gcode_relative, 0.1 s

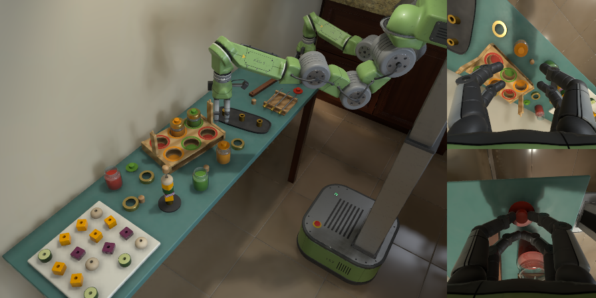R 548 -258 44, 1 -1 -100, -100 1 -1, 15, tips 18 -15 146, 18 16 146, -18 4 143, -18 -6 143. L 525 519 252, 0 0 -100, -59 81 0, 59, tips 18 37 146, 18 -38 146, -18 -37 146, -18 37 146. Base. Camera -83 1407 1131, 39 -59 -70, -82 -58 3

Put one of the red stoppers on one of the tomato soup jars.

T1 G91 G1 X-0.9 Y6.2 Z21.3 A0.2 B0.1 C-0.8 S0.0
T1 M100 (thumb) 0.0 1.0 -0.1
T1 M100 (index) 0.0 -0.9 -0.2
T1 M100 (middle) 0.0 -1.0 -0.8
T1 M100 (ring) 0.0 1.3 -0.8
T2 G91 G1 X0.0 Y0.0 Z0.0 A0.0 B0.0 C0.0 S59.3
